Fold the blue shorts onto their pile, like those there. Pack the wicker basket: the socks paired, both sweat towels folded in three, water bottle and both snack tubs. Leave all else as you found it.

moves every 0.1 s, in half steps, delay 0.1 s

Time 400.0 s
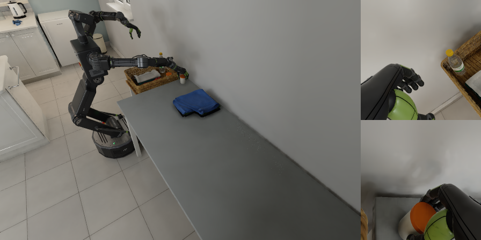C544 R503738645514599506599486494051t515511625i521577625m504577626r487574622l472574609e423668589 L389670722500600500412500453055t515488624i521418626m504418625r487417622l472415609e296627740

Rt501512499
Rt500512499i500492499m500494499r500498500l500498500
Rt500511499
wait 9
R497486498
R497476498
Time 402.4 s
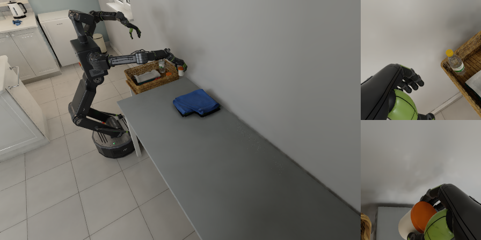C544 R497718649514599508599486504049t515513624i521577625m504577625r487571622l472572609e424654581 L389670722500600500412500453055t515488624i521418626m504418625r487417622l472415609e295627740

R455480542500482500500
R456488544500482500500
R459494543500484500500
R460496541500484500500
R460496541500484500500
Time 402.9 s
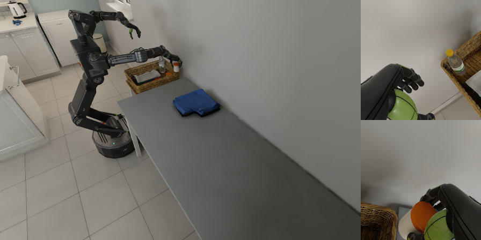C544 R485714661512599510597486522049t515513624i521577625m504577625r487571622l472572609e423651582 L389670722500600500412500453055t515488624i521418626m504418625r487417622l472415609e296627740

R460496541500486500500
R462496542500486500500
R460498546502486501500
R461498544502486501500
R461498544500486500500
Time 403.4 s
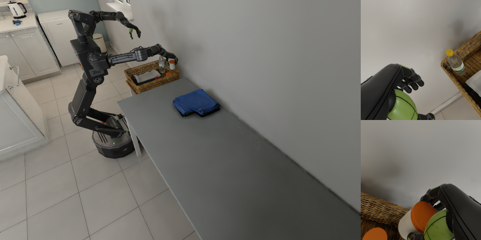C544 R474714673510599512593486535049t515513624i521577625m504577625r487571622l472572609e423651587 L389670722500600500412500453055t515488624i521418626m504418625r487417622l472415609e296627740

R462498542500484500500
R466498540500486500500
R467498541501486498500
R470500540501488498500
R468510539500488500500
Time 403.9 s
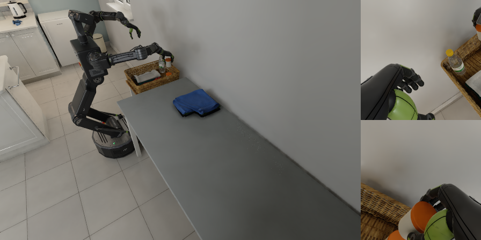C544 R466714684509599513588486546049t515513624i521577625m504577625r487571622l472572609e422651593 L389670722500600500412500453055t515488624i521418626m504418625r487417622l472415609e296627740

R467520541500490500500
R469532542500490500500
R471538539500492500500
R476544530500492500500
R483546523503492499500
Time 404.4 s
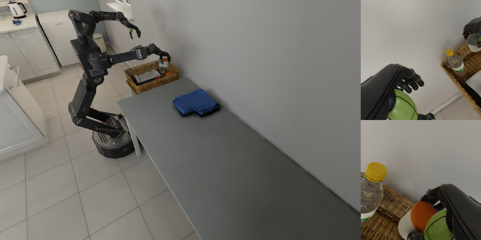C544 R457723696508599513583486554049t515513624i521577625m504577625r487571622l472572609e419657603 L389670722500600500412500453055t515488624i521418626m504418625r487417622l472415609e296627740

R492546509500494500500
R494548501500496500500
R498550499
R498554499
R498554499
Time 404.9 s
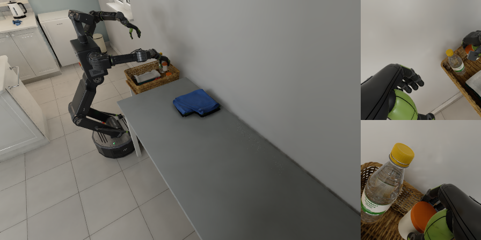C544 R456735698507599514580486558049t515513624i521577625m504577625r487571622l472572609e418664606 L389670722500600500412500453055t515488624i521418626m504418625r487417622l472415609e295627740

R499556497
R499550497
R499542497
R499530497
R499520497
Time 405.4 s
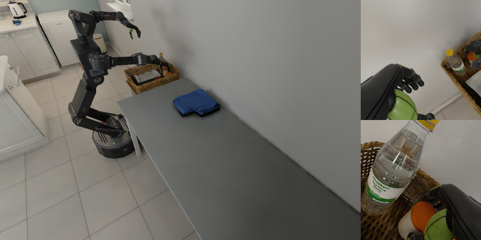C544 R455749699507599514580486558049t515513624i521577625m504577625r487571622l472572609e416673609 L389670722500600500412500453055t515488624i521418626m504418625r487417622l472415609e295627740

hold
R498502496
R498502496
hold
Rt500509499i499495499m501496499
Rt500503500i500498500m500499500
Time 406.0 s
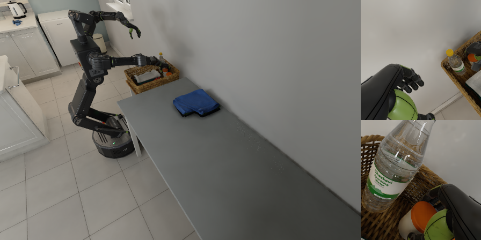C544 R456752699507599514580486558050t515513624i521577625m504578625r487571622l472572609e415675610 L389670722500600500412500453055t515488624i521418626m504418625r487417622l472415609e296627740

Rt500499500i500501500m500501500r500501500l500501500
Rt500497500i500503500m500503500r500504500l500504500
Rt500495500i500505500m500505500r500506500l500506500
Rt500487500i500514500m500514500r500516501l500518499
Rt500491500i500512500m500512500r500516500l501516499
Rr500514499
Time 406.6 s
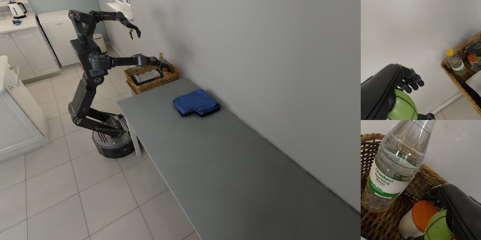C544 R456752699507599514580486558074t515502624i521590625m504590626r487586623l472590609e415675610 L389670722500600500412500453055t515488624i521418626m504418625r487417622l472415609e296627740

Rm500502500l501503499
Rl500502499
hold
R499496497t500501500
hold
R498496499
R498496499
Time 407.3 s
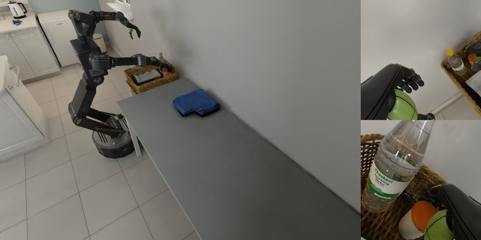C544 R456752699507599514580486558076t515502624i521592625m504592625r487593621l473591609e415675610 L389670722500600500412500453055t515488624i521418626m504418625r487417622l472415609e295627740

hold
R499494497
hold
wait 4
R499498494
hold
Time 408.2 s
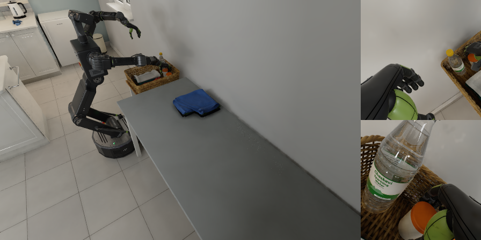C544 R456752699507599514580486558076t515502624i521592625m504592625r487593621l473591609e415675609 L389670722500600500412500453055t515488624i521418626m504418625r487417622l472415609e295627740

hold
hold
R499486497
R499474497
R499462497
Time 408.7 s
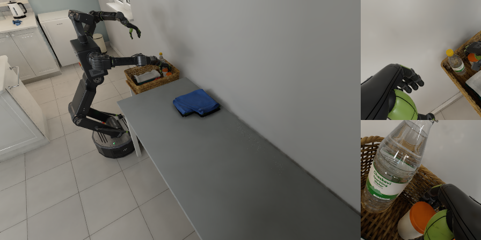C544 R456750698507599514580486558076t515502624i521592625m504592625r487593621l473591609e415674609 L389670722500600500412500453055t515488624i521418626m504418625r487417622l472415609e295627740

R499452497
R498438499e508458495
R497432498
R497430493
R497432489498502499500
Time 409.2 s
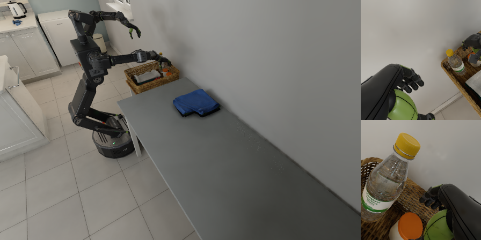C544 R456736698508599514580486558076t515502624i521592625m504592625r487593621l473591609e418665607 L389670722500600500412500453055t515488624i521418626m504418625r487417622l472415609e295627740

R497434479
R496436469
R494440461498500499500
R493440455
R492442453498502499500
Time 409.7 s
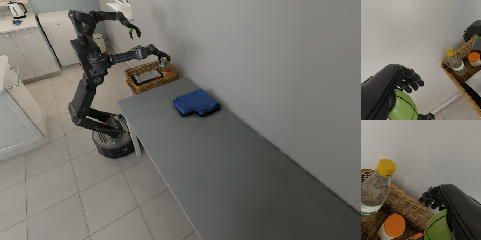C544 R455718690509599512581485557076t515502624i521592625m504592625r487593621l473591609e421652596 L389670722500600500412500453055t515488624i521418626m504418625r487417622l472415609e295627740

R490444451
R489448453497502501500
R489448453496502500500
R487450452
R484452450497502501500
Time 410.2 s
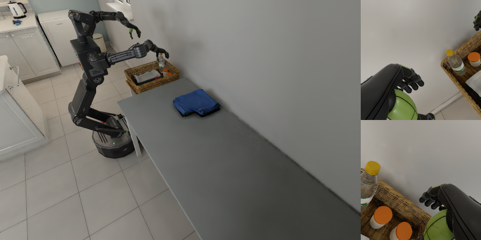C544 R452704678510599510582486556076t515502624i521592625m504592625r487593621l473591609e422643583 L389670722500600500412500453055t515488624i521418626m504418625r487417622l472415609e296627740

R482454449
R481454448496502502500
R480456445
R477458446497502501500e489474453
R477460446497502501500
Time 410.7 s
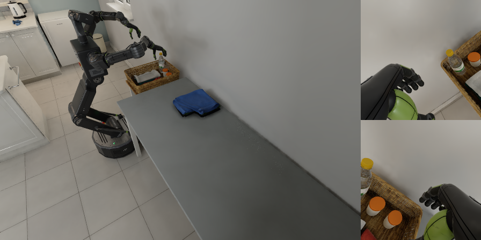C544 R447693664510599508583488555076t515502624i521592625m504592625r487593621l473591609e420636569 L389670722500600500412500453055t515488624i521418626m504418625r487417622l472415609e296627740

R477460446
R476462447497500501500
R475464446497500501500
R473466445
R471466444499500502500
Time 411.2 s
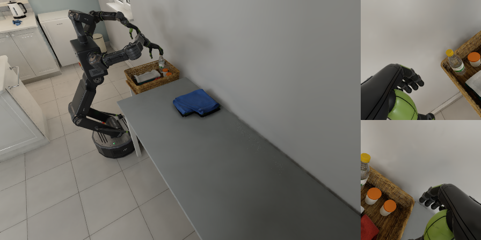C544 R441683650509599506583489554076t515502624i521592625m504592625r487593621l473591609e416633555 L389670722500600500412500453055t515488624i521418626m504418625r487417622l472415609e296627740

R469468443498500503500
R470470446
R471472451
R473478457e481498462
R478484467
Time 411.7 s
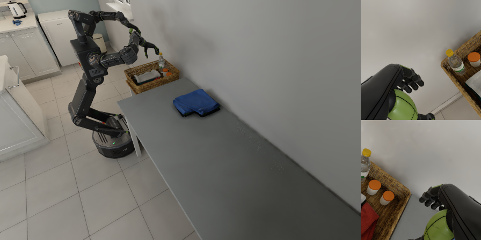C544 R434676636508600505583490554076t515502624i521592625m504592625r487593621l473591609e411633542 L389670722500600500412500453055t515488624i521418626m504418625r487417622l472415609e296627740

R485488479
R493492489
R496496495
hold
hold
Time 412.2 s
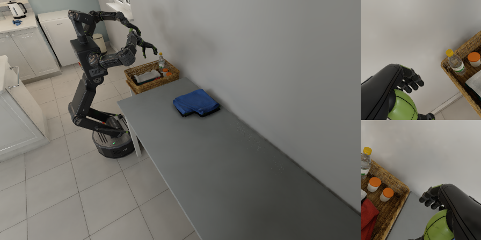C544 R432674633508600505583491555076t515502624i521592625m504592625r487593621l473591609e410633539 L390670722500600500412500453055t515488624i521418626m504418625r487417622l472415609e296627740

hold
hold
R497498501
hold
hold
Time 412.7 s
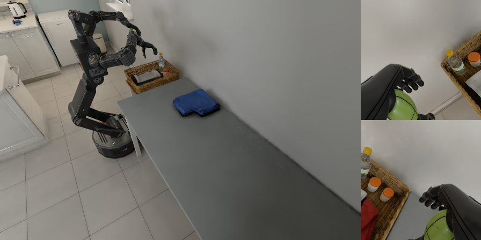C544 R432674633508600505583491555076t515502624i521592625m504592625r487593621l473591609e410633540 L389670722500600500412500453055t515488624i521418626m504418625r487417622l472415609e296627740

hold
hold
hold
hold
hold
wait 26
done
